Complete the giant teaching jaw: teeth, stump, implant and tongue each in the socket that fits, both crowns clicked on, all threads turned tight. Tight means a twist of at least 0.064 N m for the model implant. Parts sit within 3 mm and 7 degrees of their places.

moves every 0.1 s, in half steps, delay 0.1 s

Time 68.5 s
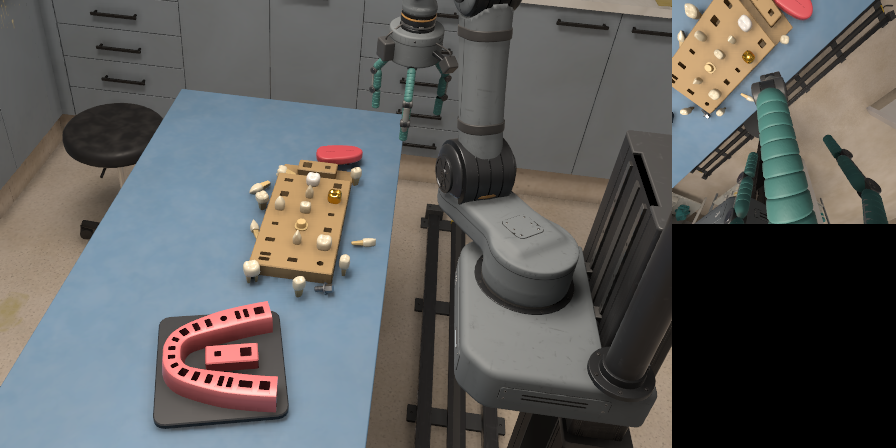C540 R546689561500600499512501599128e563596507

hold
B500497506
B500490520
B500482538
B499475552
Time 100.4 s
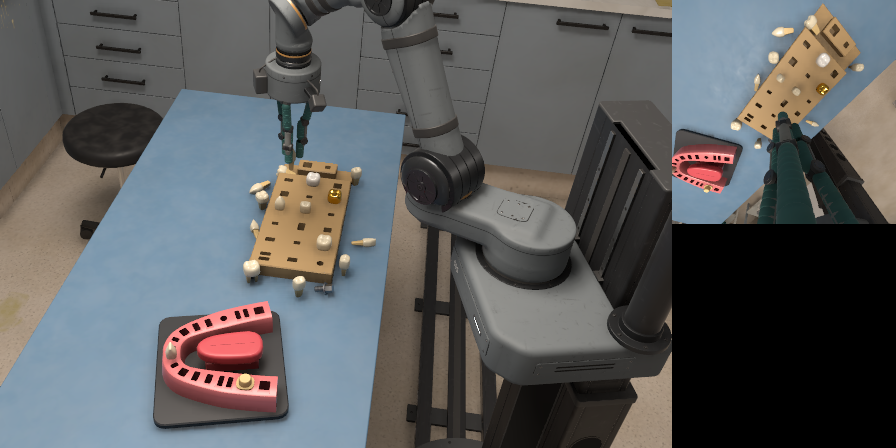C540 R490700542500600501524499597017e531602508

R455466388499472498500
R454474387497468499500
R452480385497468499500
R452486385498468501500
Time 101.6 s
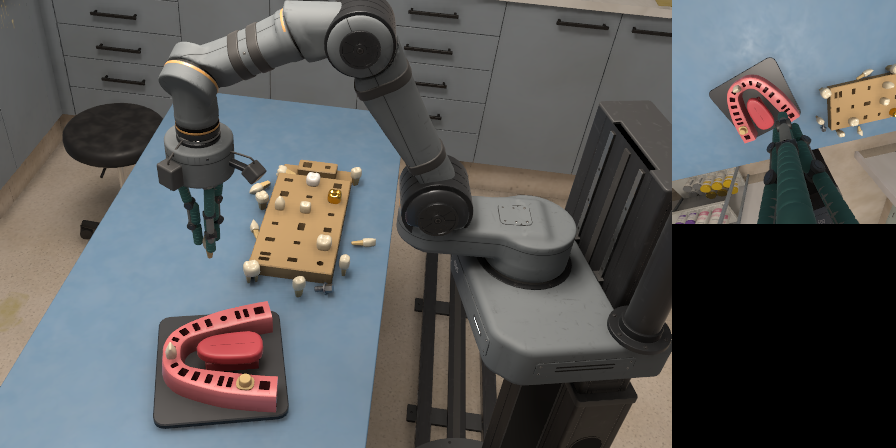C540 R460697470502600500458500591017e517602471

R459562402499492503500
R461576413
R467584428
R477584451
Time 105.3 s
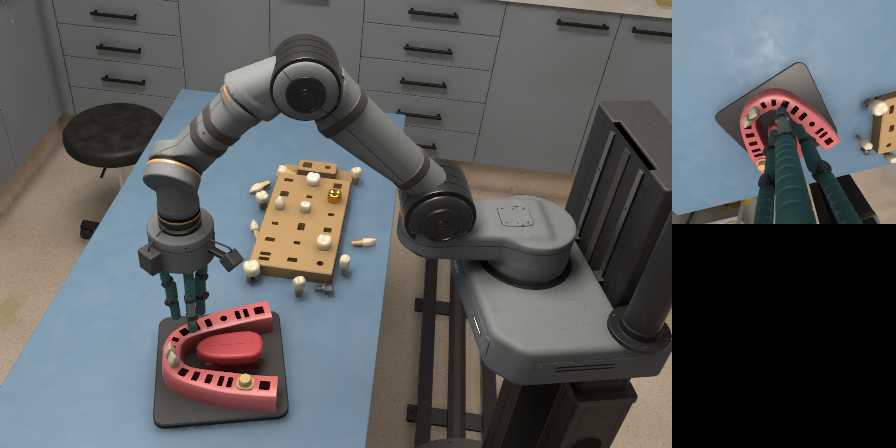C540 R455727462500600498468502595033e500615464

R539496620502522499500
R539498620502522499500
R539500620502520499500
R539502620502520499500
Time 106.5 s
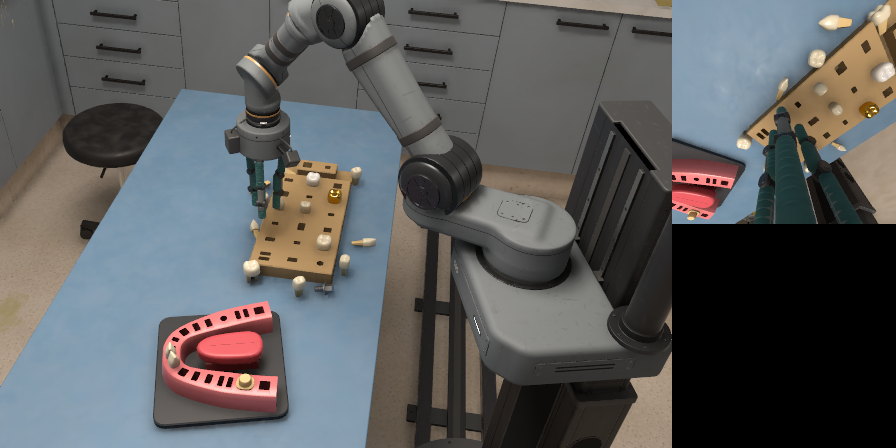C540 R480729540501600498515502599033e514613513

R524518580503518501500
R517522558503518501500
R510518537503514501500
R504508517
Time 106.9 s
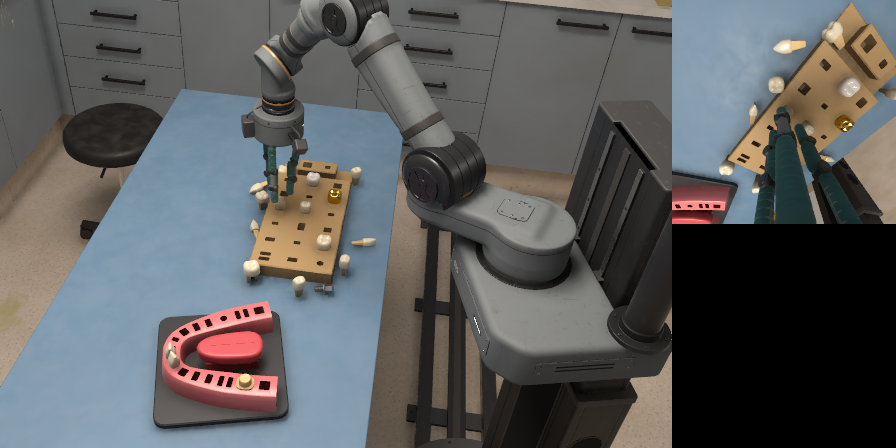C540 R485733555501600499528501596033e517618525

hold
hold
hold
R500516500500502500500
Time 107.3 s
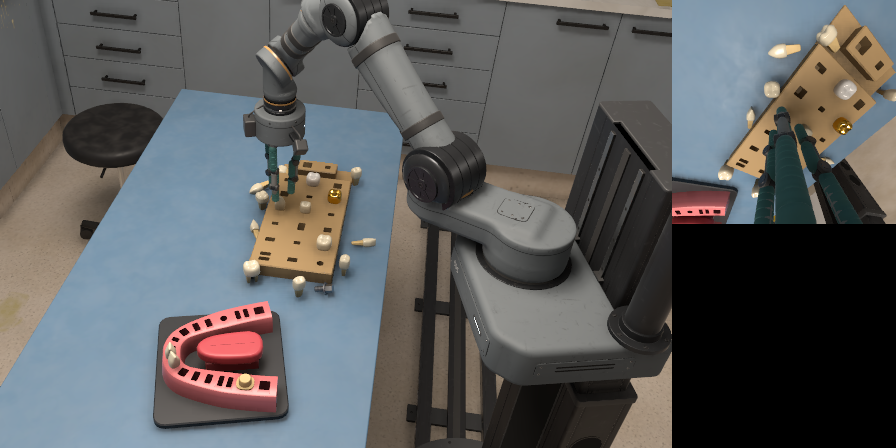C540 R485733556500600500530500596033e517619526

R500530500
R500534500
R500532500
R500524500
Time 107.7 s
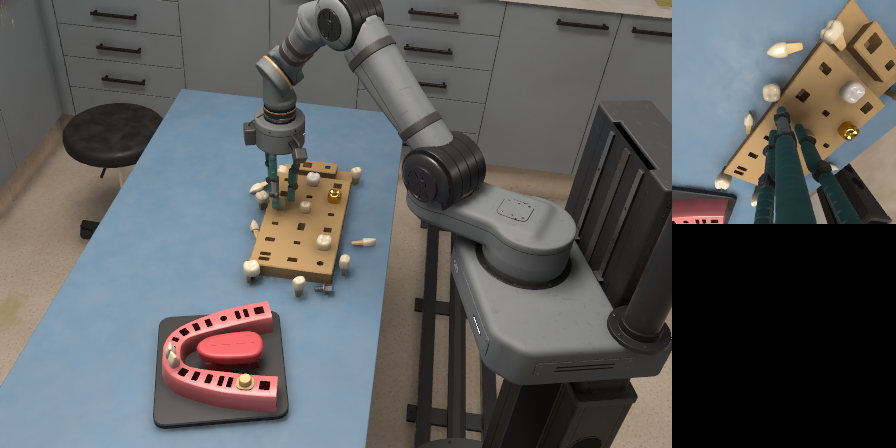C540 R485739556501600499530500595033e515622528

R500514500500500500467
hold
hold
hold
hold
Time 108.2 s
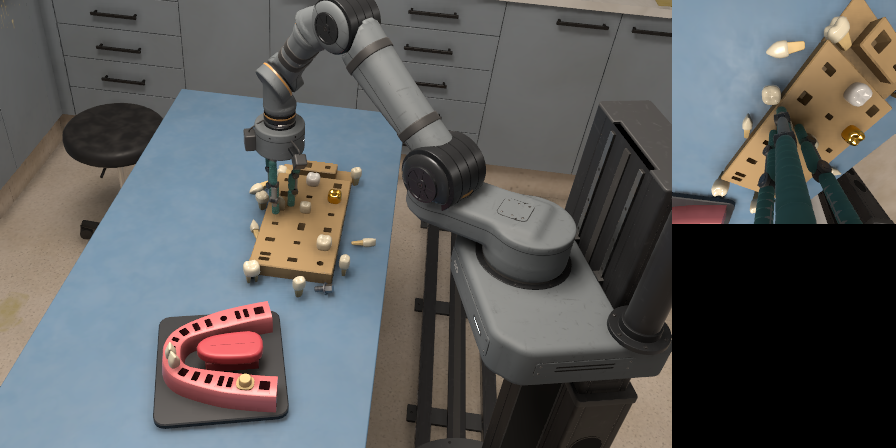C540 R485742556501600499530500595033e514624529

hold
hold
hold
hold
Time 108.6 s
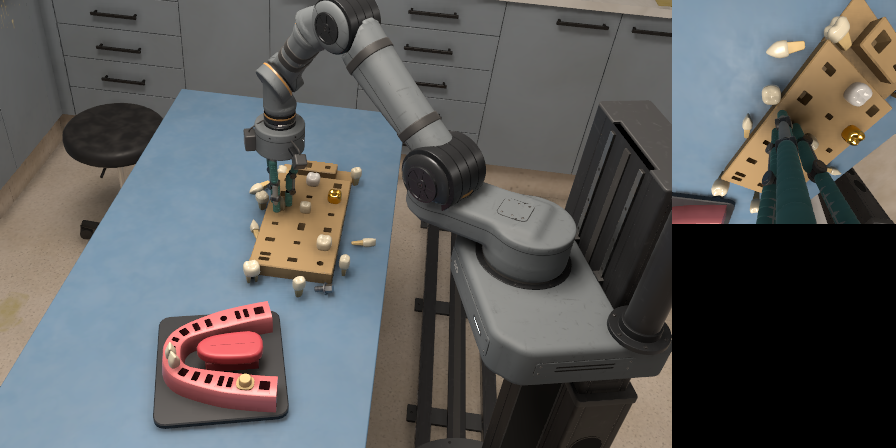C540 R485742556501600499530500595022e514624529

hold
R500496500
R500474500
R501448497
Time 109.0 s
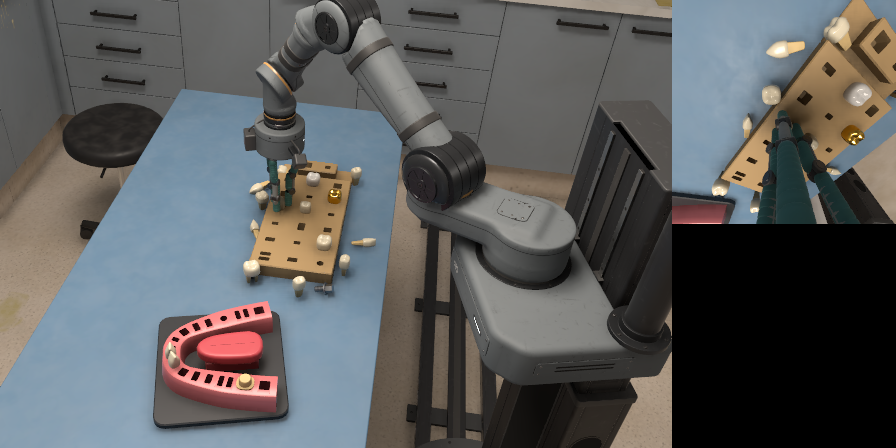C540 R485741556501600499530500595021e514624529

R499426496
R498416487
R493404471
R487396451
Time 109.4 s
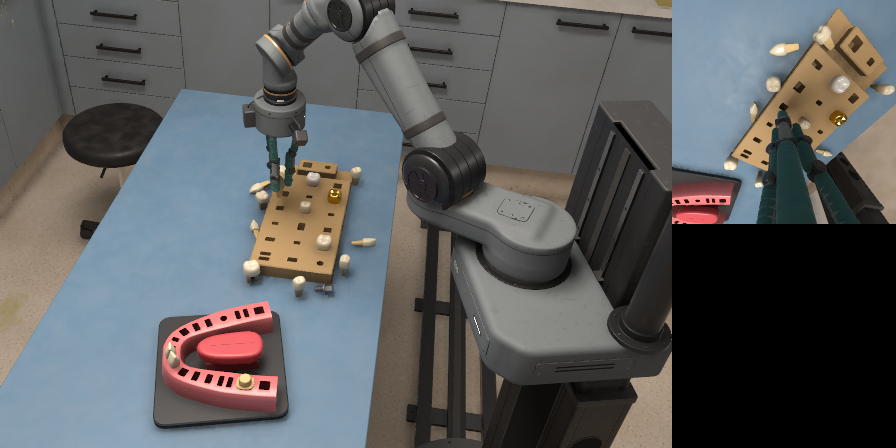C540 R485725555500600500530500595021e519616523

R481400428
R477412412499498498500
R473428402499486498500
R471440395499474498500
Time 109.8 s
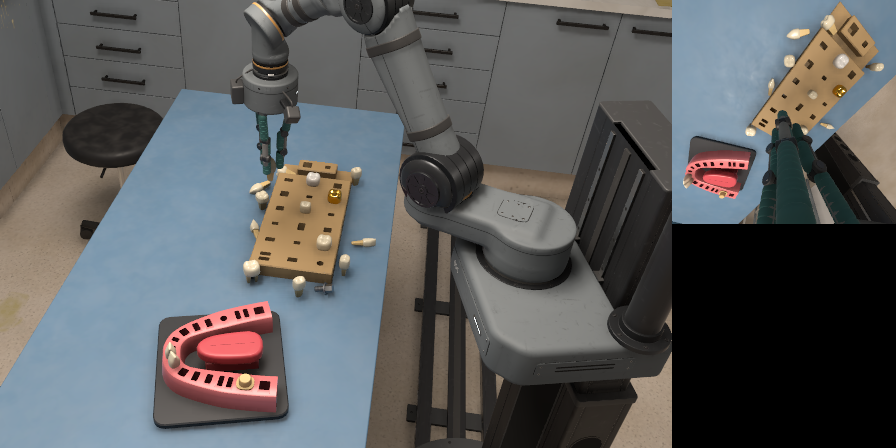C540 R481704539500600500529500596021e524605509

R471452387499460498500
R469460381499450498500
R466470381499446498500
R466478381499442498500
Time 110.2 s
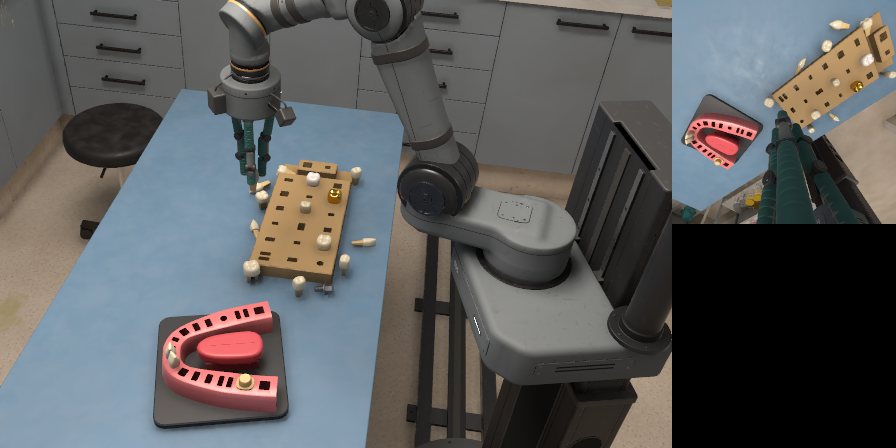C540 R474694515500600500498500600021e526600494

R466488381497440499500
R467496378497438499500
R466506381498440501500
R465514379498442501500
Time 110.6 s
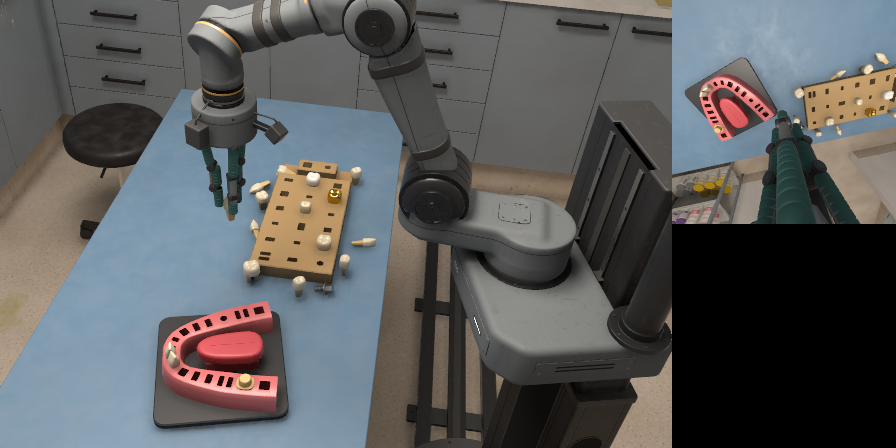C540 R467692489501600500454500589021e523600482

R466522381498444501500
R467532382498450501500
R469544388498464501500
R469556391498476501500
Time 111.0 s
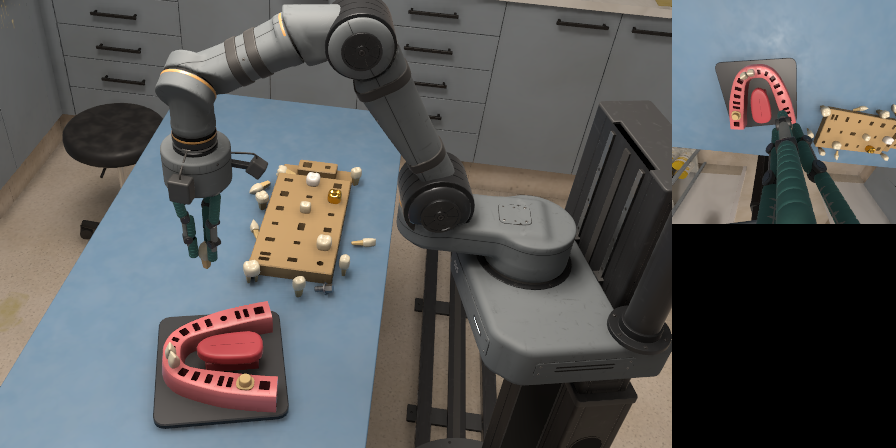C540 R460698464501600500424501565021e517602471

R471572402498488501500
R475584416
R481590438
R486584461
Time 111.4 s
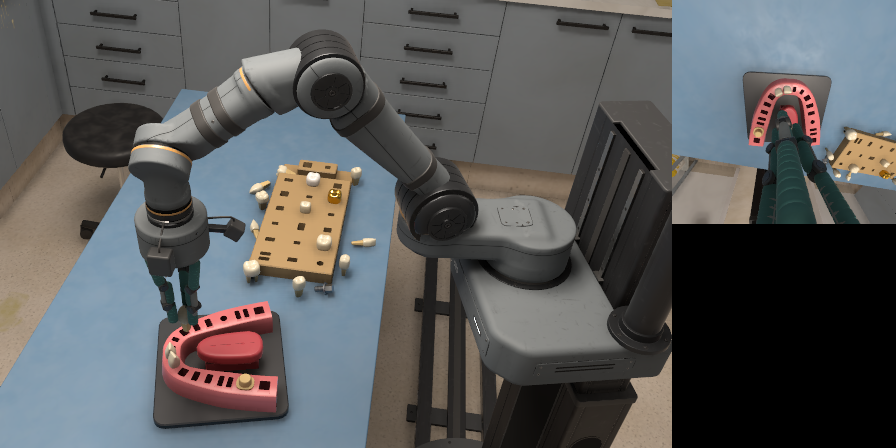C540 R455714444502600500419502558021e506610458

R492572481
R496554493
R499530498
R501510502
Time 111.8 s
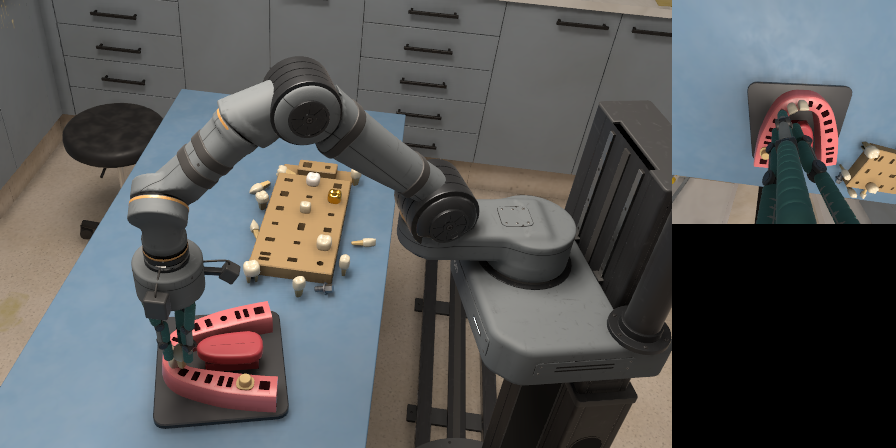C540 R454728440501600500419501559021e499617453

hold
hold
R498508501
R498514501
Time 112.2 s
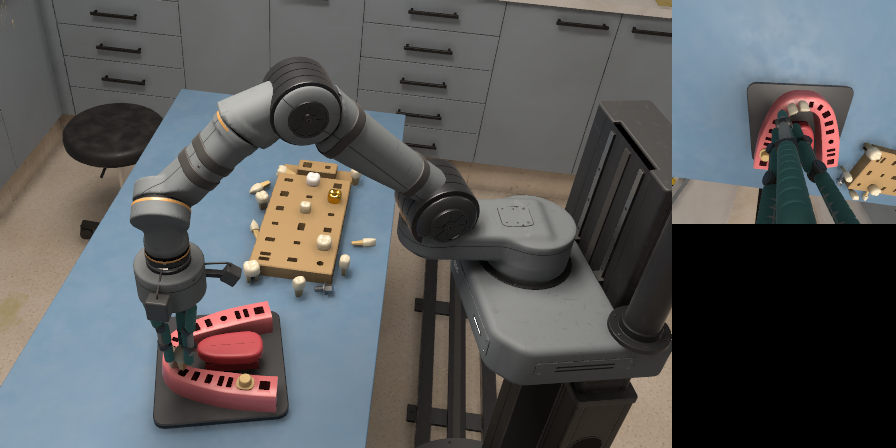C540 R454728440501600499419501559021e499617453

R498516501
R500518500
R500524500
R500528500
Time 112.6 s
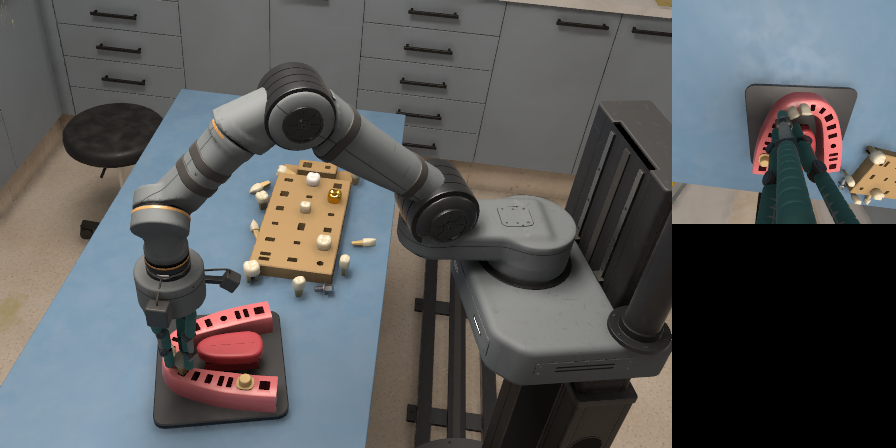C540 R454732440501600499419501559021e497619453

R500522500
R500514500
R500506500
hold
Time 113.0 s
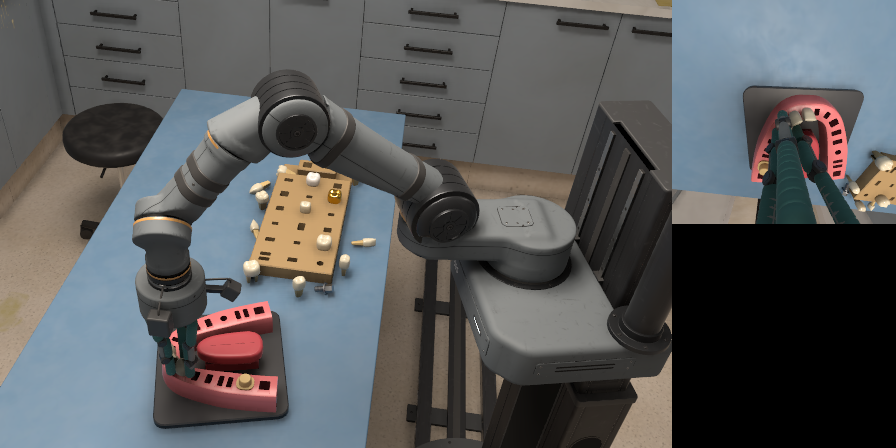C540 R454736440501600499419501559021e495622452

hold
R500500500502500499510
R500500500502500499506
hold
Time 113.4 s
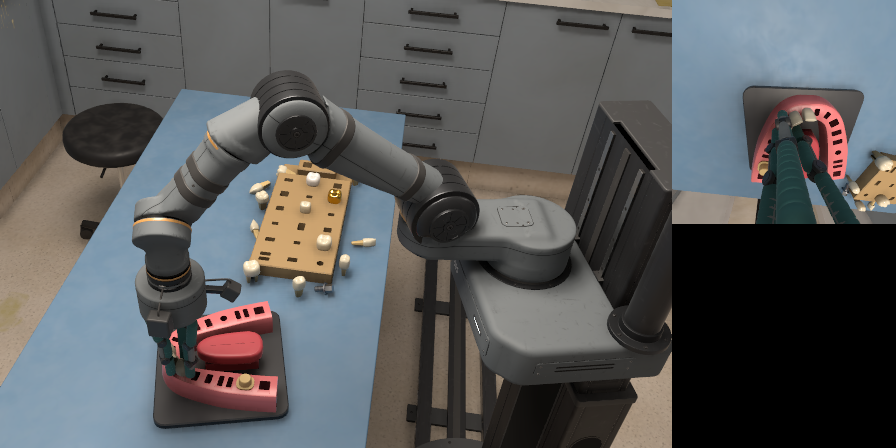C540 R454736440501600500419501559023e495622452

hold
R500498500
R500488500
R500478500
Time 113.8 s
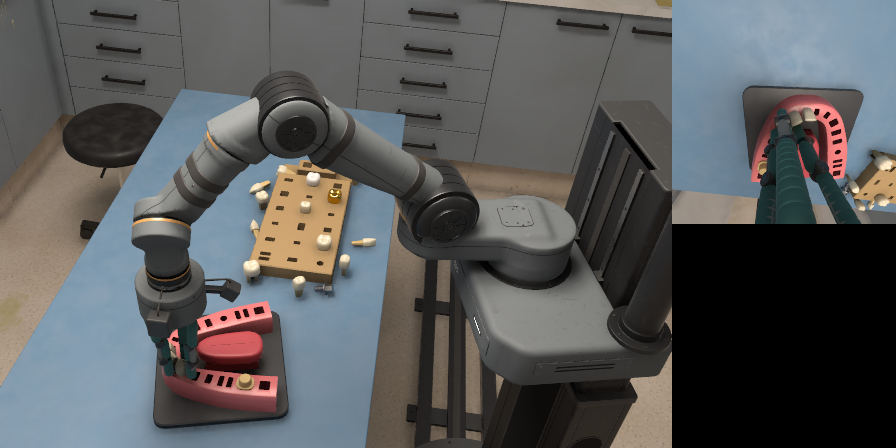C540 R454736440501600500419501559027e495622452

R500466500
R501462502500504500514
R507468510500522500500
R520480523500546500500
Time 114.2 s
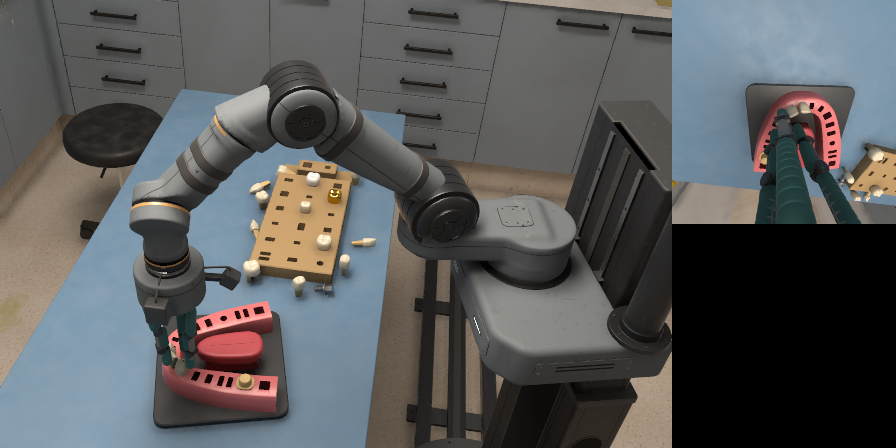C540 R454729440501600500421501561030e498618453

R535486542500566500500
R549490559500578500500
R558494569500582500500
R563498573499580498500
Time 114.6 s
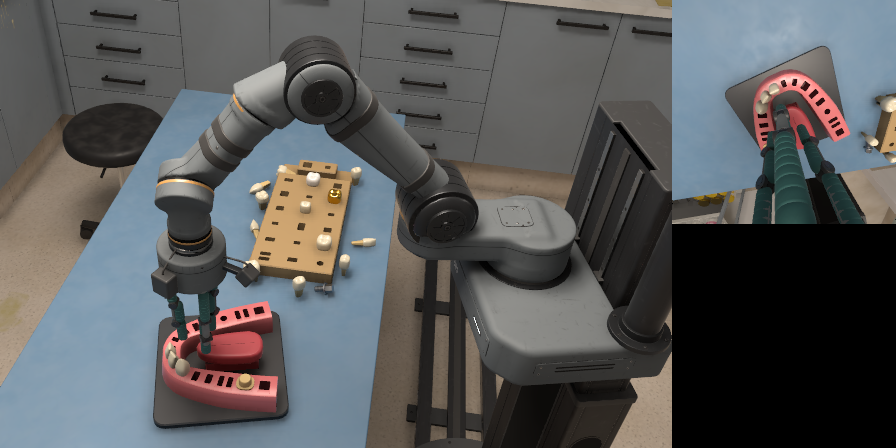C540 R462726450500600500460500592041e503612457

R565502577501580497500
R565504577502580499500
R566508578502582499500
R566510578501582497500
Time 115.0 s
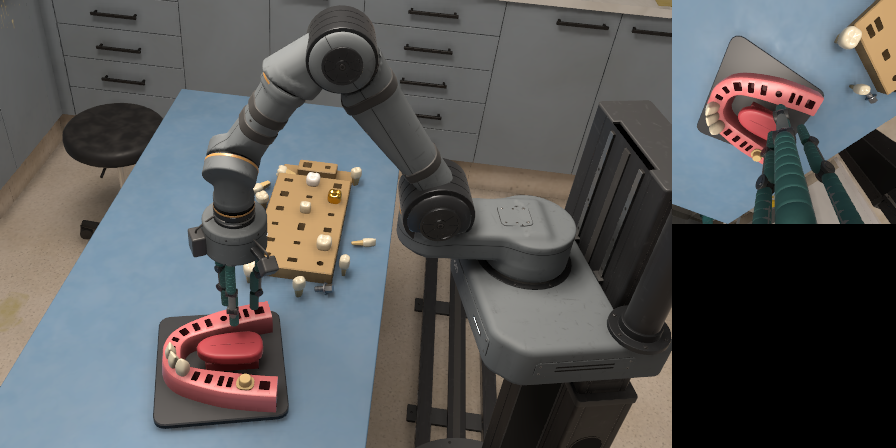C540 R476727466500600499519501598041e511606466

R565512579501582497500
R564514578502580499500
R564520575502580499500
R560522568502578499500
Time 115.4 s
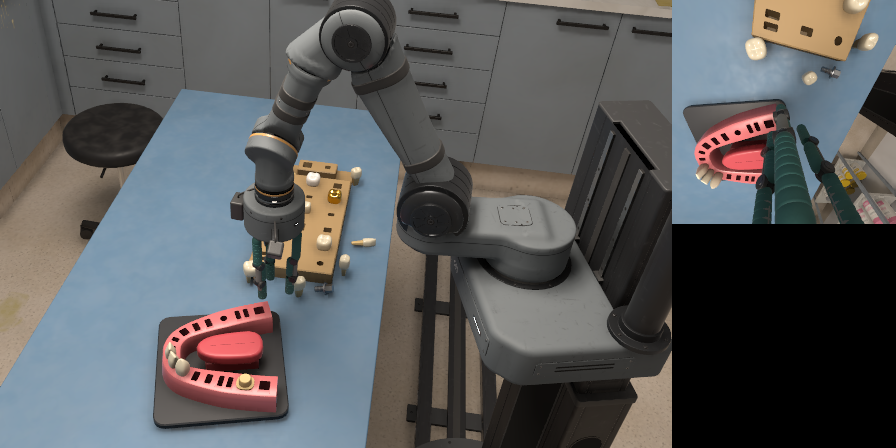C540 R490729483500600499572500569041e516603476

R549526559502572499500
R537526545502562499500
R523526528502548499500
R513524516502536499500
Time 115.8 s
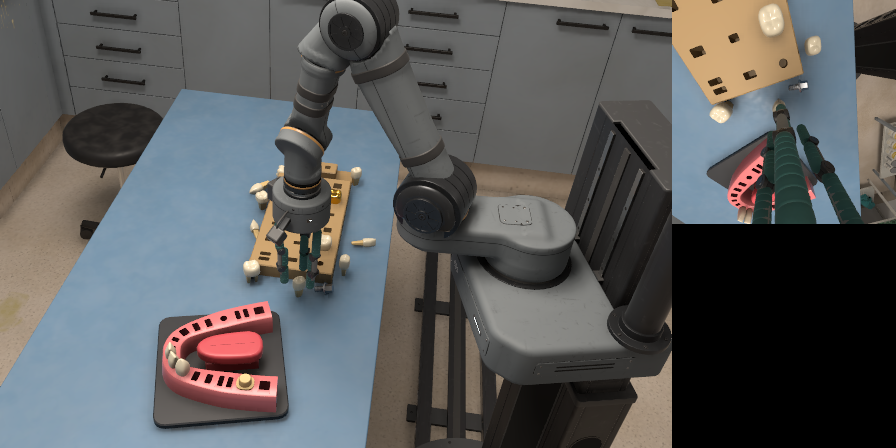C540 R499735495500600499597500525041e517604486

R504516507500520500500
hold
hold
hold
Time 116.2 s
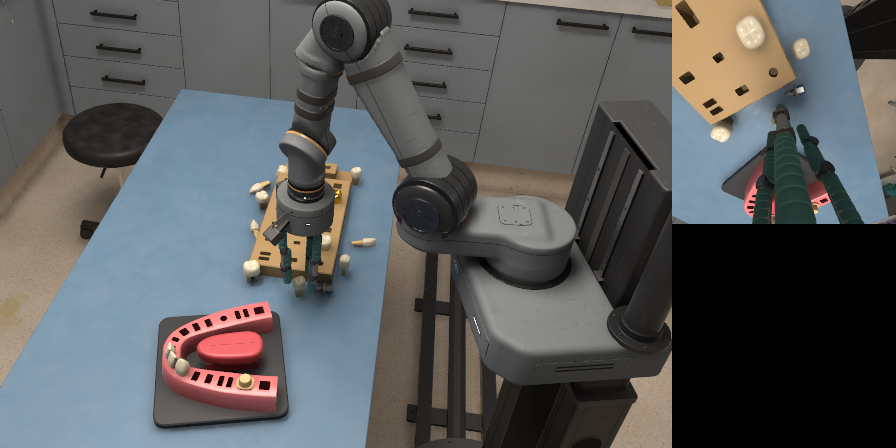C540 R500738496500600499599500512041e515606490

R499518498
R500536500502498499500
R500532500
R500514500500500500485
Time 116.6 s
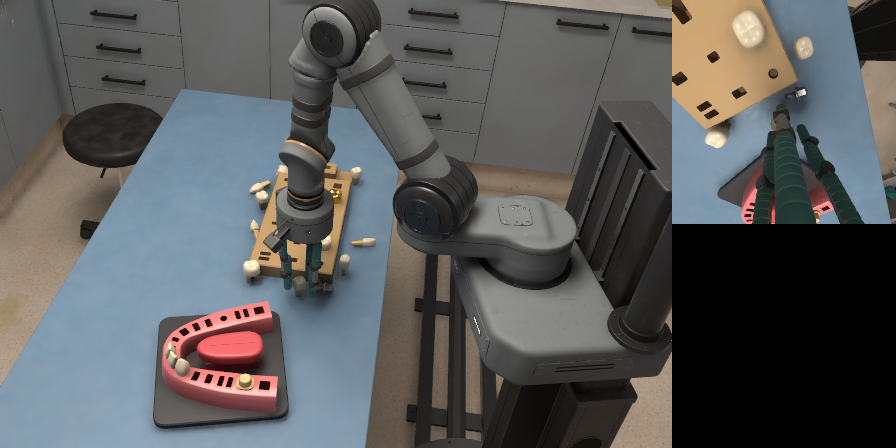C540 R501742496501600500599499513041e511609491

R500504500500500500500
hold
hold
hold
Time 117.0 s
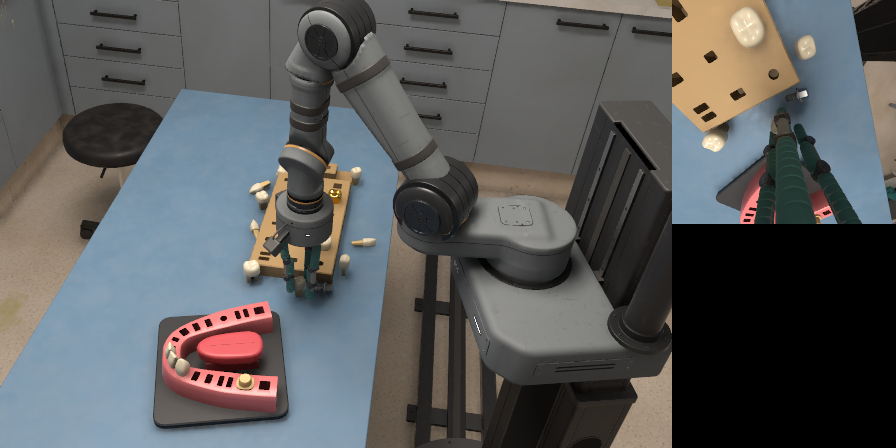C540 R500743496501600500599499513030e510611492

hold
R502498499500500500494
R500488500
R499476498500498500500
R492456484500492500500e536470457
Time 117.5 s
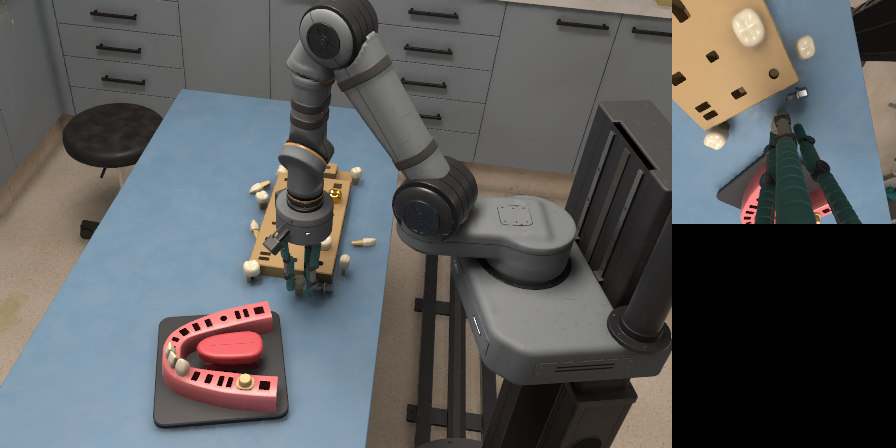C540 R500742496501600500599499513029e511610491

R478442464500482500500e543466431
R460442436502476499500
R446452416502472499500
R437464405500470500500
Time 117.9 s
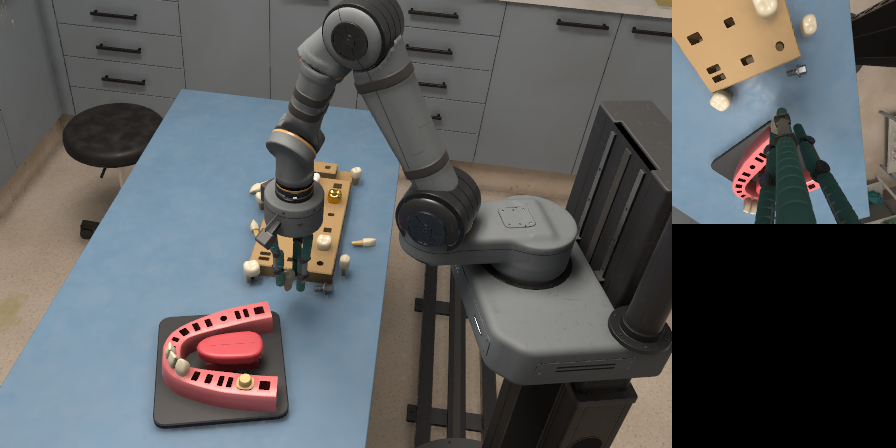C540 R494730486501600500596499527029e518604479

R434472400497470499500
R432480398497472499500
R431486397498472501500
R430492395498470501500
